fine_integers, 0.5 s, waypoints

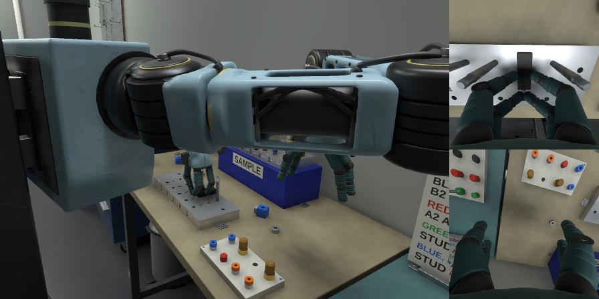R 384 -285 1045, 0 0 -100, 0 100 0, 112, tips 19 -66 131, 19 66 131, -19 66 131, -19 -66 131. L 394 71 902, 3 -1 -100, -25 -97 0, 17, tips 19 17 131, 19 -16 131, -19 -6 128, -19 6 128. Base. Camera -158 -541 1288, 70 65 -30, 69 -73 2
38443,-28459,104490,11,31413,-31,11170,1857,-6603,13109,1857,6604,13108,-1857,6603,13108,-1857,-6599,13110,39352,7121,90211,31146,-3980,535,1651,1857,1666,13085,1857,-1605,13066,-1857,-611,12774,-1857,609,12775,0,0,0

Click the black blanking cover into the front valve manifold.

38439,-28463,104493,13,31416,-42,11170,1857,-6583,13117,1857,6567,13123,-1857,6567,13122,-1857,-6567,13123,39350,7104,89480,31137,-3983,544,42,1857,-975,11679,1857,2304,10466,-1857,2027,10860,-1857,-2030,10861,-1,-1,0
